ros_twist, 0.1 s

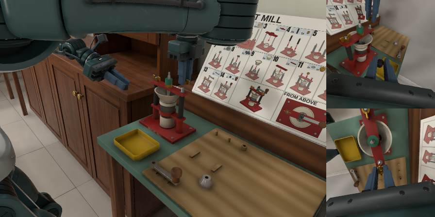R 503 -193 207, 0 -2 -100, 100 -6 0, 15. L 386 -39 179, 28 -86 -42, -95 -32 1, 17. Base. Camera -46 -604 466, 66 59 -47, 68 -73 3

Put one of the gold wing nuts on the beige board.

right_twist: {linear: {x: 0.027, y: -0.191, z: -0.019}, angular: {x: 0.00, y: 0.00, z: 0.00}}
right_gripper: {position: 0.000}
left_twist: {linear: {x: 0.000, y: 0.000, z: 0.000}, angular: {x: 0.00, y: 0.00, z: 0.00}}
left_gripper: {position: 0.000}
cmd_vel: {linear: {x: 0.000, y: 0.000}, angular: {z: 0.00}}
